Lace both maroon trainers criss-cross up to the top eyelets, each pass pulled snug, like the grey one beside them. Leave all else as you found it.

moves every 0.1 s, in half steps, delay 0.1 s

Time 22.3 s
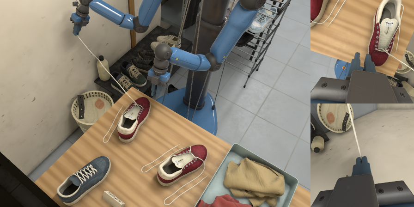C554 R386759562459590487437462433003e482741563 L496758449487596475411500546014e566738488

R500500503500500500500 L386516528527498490500
R500500500 L398530524525498486500
L412544519520498490500
L428562517513500498500
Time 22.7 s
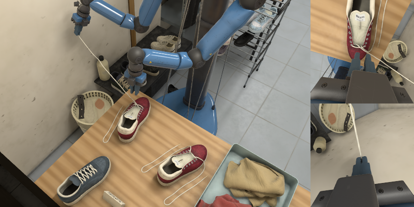C554 R386760563459590487436462433003e482741563 L472763455497600494410500544014e545724482

L441580515505500504500
L453594511502500506500
R500498500 L463596508500500507500
L471588504499500508500
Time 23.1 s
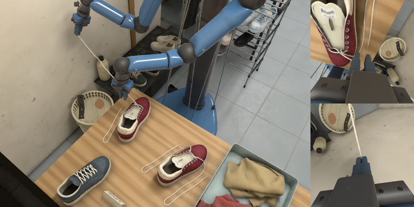C554 R386760563459590487436462433003e482741563 L461779458496600498410498544014e539718482

L475578504
L481558502499500506500
L488538501
L493526500
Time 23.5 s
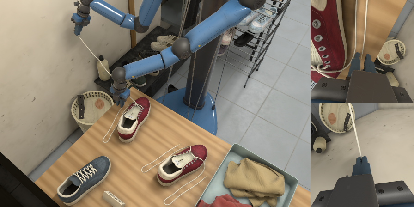C554 R386760563459590487436462433003e482741563 L455795459493600498410494544014e532710481

L497514500e463440490
L500504500e484470495
hold
hold
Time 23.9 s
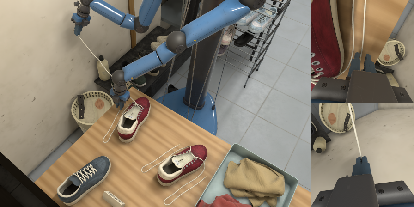C554 R386760563459590487436462433003e482741563 L454799459492600498410494544014e525700479

hold
hold
L500500500
hold
hold
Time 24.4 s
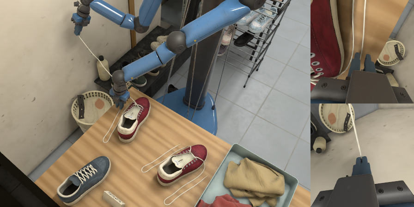C554 R386760563459590487436462433003e482741563 L454799459492600498410493544014e526700479

L502510499500496503500
L503518500498492504500
L503514500497494502500e501502502
L500504500498498501500e498496501
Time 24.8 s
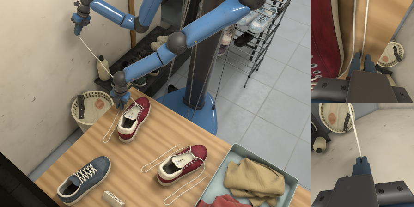C554 R386760563459590487436462433003e482741563 L455802459490599497409492541014e526702480

Le500498500
hold
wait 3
Le496488498
Le489476496
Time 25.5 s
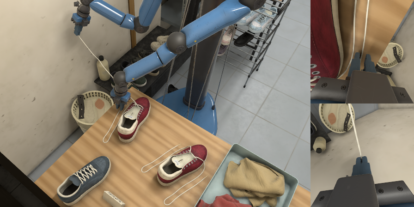C554 R386760563459590487436462433003e482741563 L455802459490599496409492541014e526700480

L500498500e484472495
Le486480495
hold
L500500500e497500500
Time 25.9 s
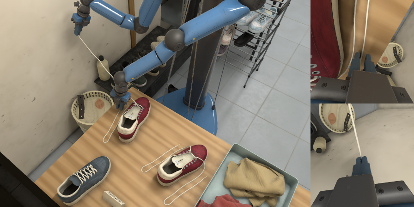C554 R386760563459590487436462433003e481742563 L455802459490599496409492541014e523696479

hold
hold
hold
L500500500500500500486
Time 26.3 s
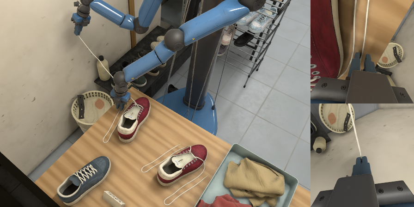C554 R386760563459590487436462433003e481743563 L454802459490599496409492541014e523696479

L500504500502498499500
L502508499e529550506
L504512499500498503500e518538504
L500514500e512518506
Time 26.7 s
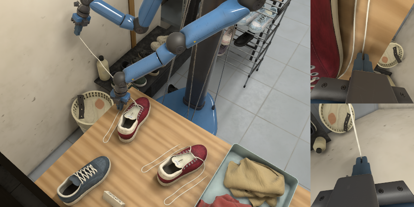C554 R386760563459590487436462433003e481743563 L455803459490599497409492540000e526703480

L501514502498500504500e504508502
L501512502e502502503
Le501498502
hold
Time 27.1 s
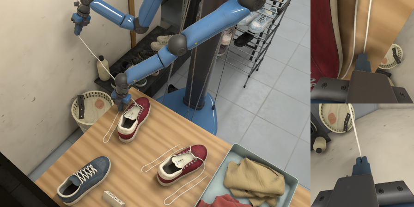C554 R386760563459590487436462433003e481743563 L455806459488599496409490539000e527705480

L503496500502500499500
L500486500502500496500e503502500
L500472500502500493500e503502500
L501464502503502490500
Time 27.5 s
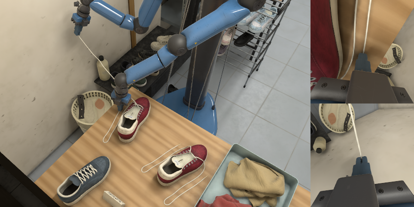C554 R386760563459590487436462433003e481743563 L455804459490599496408492539000e528705480

L500472500502502493500
hold
hold
hold
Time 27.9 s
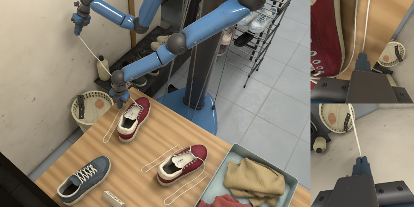C554 R386760563459590487436462433003e481742563 L455799459494600498409495540000e526703480

hold
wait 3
Re498506501 L497500500e504512502
Le512532503
L500500500e519542506
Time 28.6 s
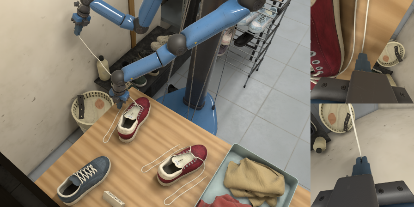C554 R386760563459590487436462433003e481743563 L454799459493600498409495540000e527704480

Re493510500 Le518542504
Re493514500 Le515540504
Re491516502 Le514540505
R500498500e490516500 Le512538503
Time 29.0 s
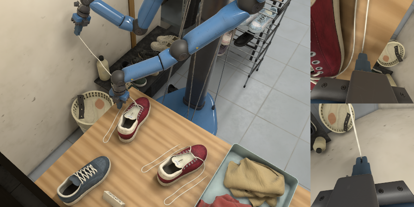C554 R386760563459590487436462433003e480746563 L454799459493600498409495540000e530713481

Re488518501 Le510536503
Re488518501 Le510534503
Re488518501 Le508534501
Re488518501 Le507532502
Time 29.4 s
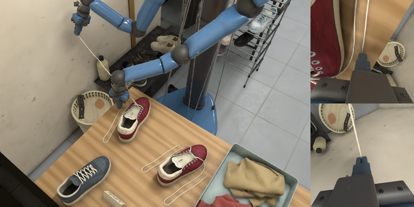C554 R386760563459590487436462433003e477749563 L454799459493600498409495540000e533721482

Re488518501 Le506530501
Re488518501 Le506528501
Re488516501 Le503526500
Re488514501 Le503524500
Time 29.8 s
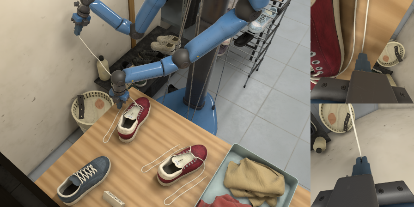C554 R386760563459590487436462433003e475753564 L454799459493600498409495540000e534728482

Re491514502 Le503520500
hold
Re494510502 Le500512500
hold
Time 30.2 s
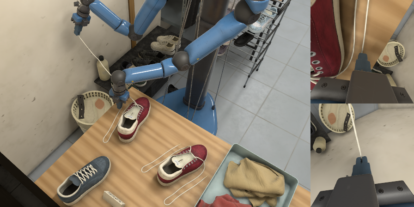C554 R386760563459590487436462433003e472756564 L454799459493600498409495540000e535733482

hold
hold
hold
hold
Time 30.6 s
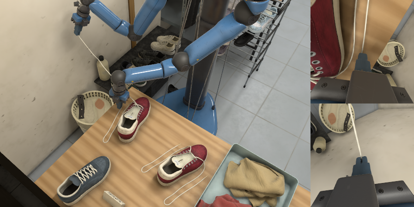C554 R386760563459590487436462433003e472757564 L454799459494600498409495540000e535734482

hold
hold
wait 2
L501504502502496493514
L501508502505494486500
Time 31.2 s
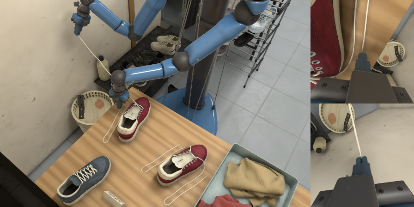C554 R386760563459590487436462433003e472757564 L454800459494600498408496540000e535733482

L501510502503496490500
L502512499
L503516500
L500514500e496498498
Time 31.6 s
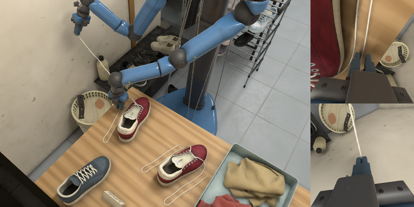C554 R386760563459590487436462433003e472757564 L454802459500600500407500537014e530727481

L500516500
L500516500
R500500500 L500514500
L500512500
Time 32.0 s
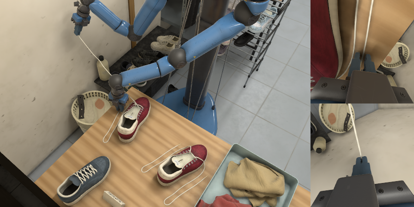C554 R386760563459590487436462433003e471757564 L455806459500600500407500537014e529726480

hold
hold
hold
L501502502502500499486
hold
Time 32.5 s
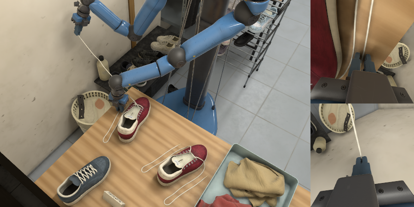C554 R386760563459590487436462433003e472757564 L454807459500600500407500537014e528724480

hold
hold
hold
L502502499
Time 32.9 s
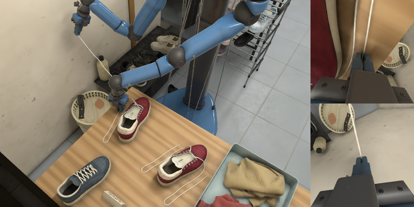C554 R386760563459590487436462433003e472757564 L454807459500600500407500537003e528724480

L502500499
L502494499
L502484499
L500468500
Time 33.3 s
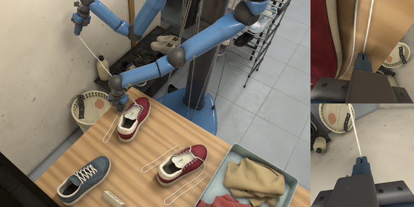C554 R386760563459590487436462433003e472757564 L455806459500600500407500537003e529726480

L501462502
L501474502
hold
hold
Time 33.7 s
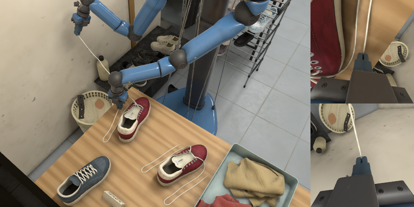C554 R386760563459590487436462433003e472757564 L455800459500600500407500537003e530728481

hold
R500500500 L500498500
Re506496501 L500492500e501496502
R501500502e512490499 L501484502e501488502
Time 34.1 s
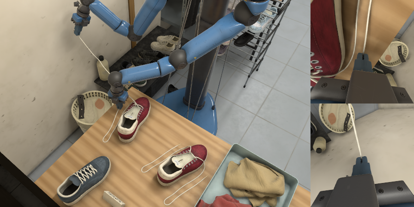C554 R386760563459590487436462433003e472757564 L455800459500600500407500537003e530728481

R501502502e516484498 L501476502e501478502
Re519478498 L500472500e500470500
Re520474497 L502466499e500464500
Re522470499 L502462499e500462500
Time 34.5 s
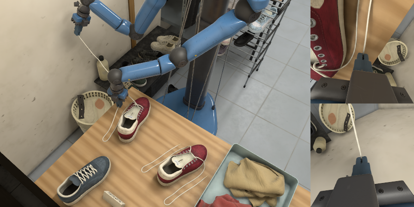C554 R386760563459590487436462433003e475752564 L455794459500600500407500537003e530722481

Re523470498 L500462500e500462500
Re520470497 L500462500e500462500
Re519470498 L500464500e501464502
R500498500e516472498 L500468500e501468502
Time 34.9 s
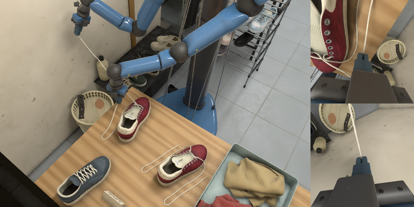C554 R386760563459590487436462433003e479747563 L455786459500600500407500537003e530715481

Re512476499 L501474502e501474502
Re510482500 L501480502e501480502
L500488500e500486500
R500498500 L500494500e500496500
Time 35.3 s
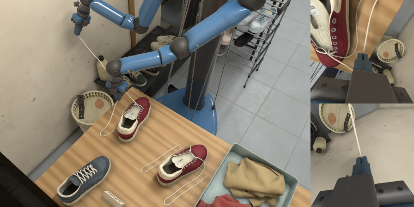C554 R386760563459590487436462433003e482742563 L455780459500600500407500537003e530708481

Le501502502
hold
hold
hold
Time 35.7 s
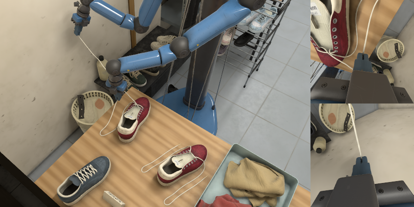C554 R386760563459590487436462433003e481742563 L455780459500600500407500537003e531709481

hold
hold
hold
L507464500500498503500
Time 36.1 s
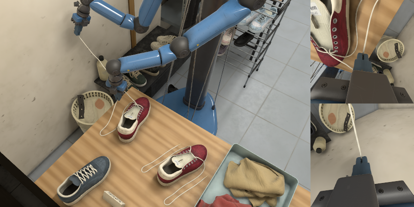C554 R386760563459590487436462433003e481742563 L455780459500600500407500537003e531709481

L516428498498498507500
L525420496496502511500
L534424495495506516500
L538424491491508522500
